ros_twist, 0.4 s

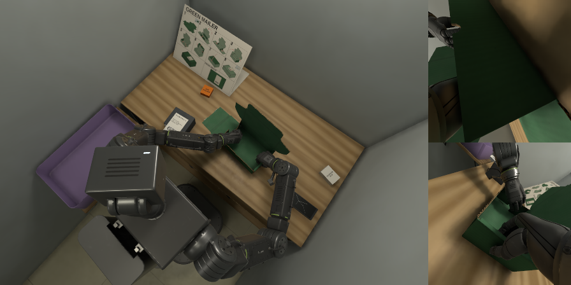R 496 -115 64, 2 5 -100, 9 99 5, 8, tips 12 24 105, 19 45 104, 5 44 104, -9 36 47, -19 35 45. L 536 81 54, 76 35 -55, -41 91 2, 0, tips 11 -30 104, 20 -43 104, 5 -43 105, -8 -36 49, -18 -35 45. Base. Camera 131 -141 1223, 23 22 -95, 70 -72 1

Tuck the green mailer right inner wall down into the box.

right_twist: {linear: {x: 0.000, y: 0.000, z: -0.001}, angular: {x: 0.00, y: 0.00, z: 0.00}}
right_gripper: {position: 0.000}
right_thumb: {thumb_x: 0.000, thumb_y: 0.000, thumb_z: 0.000}
right_index: {index_x: 0.000, index_y: 0.000, index_z: 0.000}
right_middle: {middle_x: 0.000, middle_y: 0.000, middle_z: 0.000}
right_ring: {ring_x: 0.000, ring_y: 0.000, ring_z: 0.000}
right_little: {little_x: 0.000, little_y: 0.000, little_z: 0.000}
left_twist: {linear: {x: 0.000, y: 0.000, z: 0.000}, angular: {x: 0.00, y: 0.00, z: 0.00}}
left_gripper: {position: 0.000}
left_thumb: {thumb_x: 0.000, thumb_y: 0.000, thumb_z: 0.000}
left_index: {index_x: 0.000, index_y: 0.000, index_z: 0.000}
left_middle: {middle_x: 0.000, middle_y: 0.000, middle_z: 0.000}
left_ring: {ring_x: 0.000, ring_y: 0.000, ring_z: 0.000}
left_little: {little_x: 0.000, little_y: 0.000, little_z: 0.000}
cmd_vel: {linear: {x: 0.000, y: 0.000}, angular: {z: 0.000}}
